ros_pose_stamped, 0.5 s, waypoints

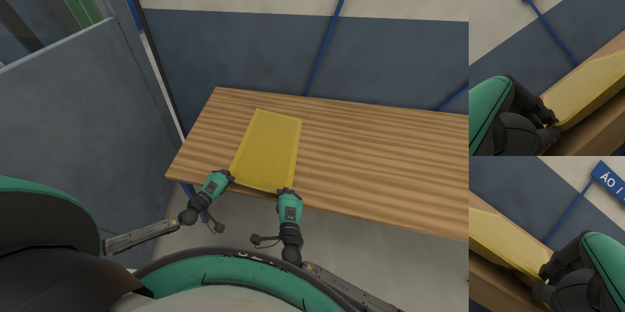R 371 -99 22, 71 3 -70, 70 3 71, 0, tips 19 41 125, 21 55 127, 4 49 127, -13 47 122, -28 49 109. L 394 100 22, 66 -26 -71, -66 27 -71, 0, tips 16 -42 125, 22 -54 127, 2 -48 126, -12 -47 121, -27 -49 110. Base. Head 12 50. Camera 93 16 586, 59 13 -79, 21 -98 -1
right_pose: {position: {x: 0.3705, y: -0.0987, z: 0.0217}, orientation: {x: 0.637, y: 0.668, z: 0.280, w: 0.266}}
right_gripper: {position: 0.0000}
right_thumb: {thumb_x: 0.0186, thumb_y: 0.0412, thumb_z: 0.1246}
right_index: {index_x: 0.0214, index_y: 0.0553, index_z: 0.1265}
right_middle: {middle_x: 0.0039, middle_y: 0.0493, middle_z: 0.1265}
right_ring: {ring_x: -0.0129, ring_y: 0.0472, ring_z: 0.1219}
right_little: {little_x: -0.0277, little_y: 0.0490, little_z: 0.1094}
left_pose: {position: {x: 0.3936, y: 0.1001, z: 0.0216}, orientation: {x: -0.516, y: 0.766, z: -0.316, w: 0.216}}
left_gripper: {position: 0.0000}
left_thumb: {thumb_x: 0.0163, thumb_y: -0.0422, thumb_z: 0.1247}
left_index: {index_x: 0.0221, index_y: -0.0543, index_z: 0.1267}
left_middle: {middle_x: 0.0025, middle_y: -0.0482, middle_z: 0.1261}
left_ring: {ring_x: -0.0122, ring_y: -0.0469, ring_z: 0.1212}
left_little: {little_x: -0.0272, little_y: -0.0489, little_z: 0.1095}
base: {forward: 0.0000, left: 0.0000, turn_left: 0.000}
head: {pan: 0.210, tilt: 0.874}

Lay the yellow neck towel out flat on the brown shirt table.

right_pose: {position: {x: 0.3892, y: -0.1047, z: 0.0201}, orientation: {x: 0.628, y: 0.676, z: 0.282, w: 0.262}}
right_thumb: {thumb_x: 0.0214, thumb_y: 0.0840, thumb_z: 0.0981}
right_index: {index_x: 0.0189, index_y: 0.0282, index_z: 0.1129}
right_middle: {middle_x: 0.0051, middle_y: 0.0346, middle_z: 0.1175}
right_little: {little_x: -0.0276, little_y: 0.0490, little_z: 0.1094}
left_pose: {position: {x: 0.4051, y: 0.0957, z: 0.0200}, orientation: {x: -0.525, y: 0.761, z: -0.314, w: 0.218}}
left_thumb: {thumb_x: 0.0211, thumb_y: -0.0845, thumb_z: 0.0986}
left_index: {index_x: 0.0183, index_y: -0.0273, index_z: 0.1130}
left_middle: {middle_x: 0.0057, middle_y: -0.0350, middle_z: 0.1184}
left_ring: {ring_x: -0.0122, ring_y: -0.0468, ring_z: 0.1211}
left_little: {little_x: -0.0270, little_y: -0.0497, little_z: 0.1095}
base: {forward: -0.0002, left: 0.0000, turn_left: 0.000}
